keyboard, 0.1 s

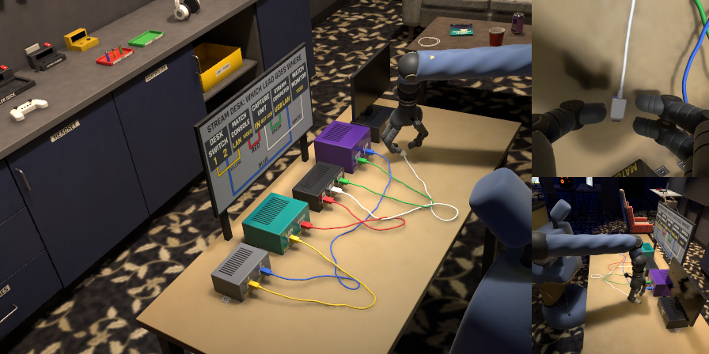R 337 1187 1795, -7 100 1, -97 -6 -23, 31, tips 0 -27 159, 15 26 160, -15 26 160. Base. Camera 2022, -7 57 82, 99 13 0

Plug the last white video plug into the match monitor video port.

> x1
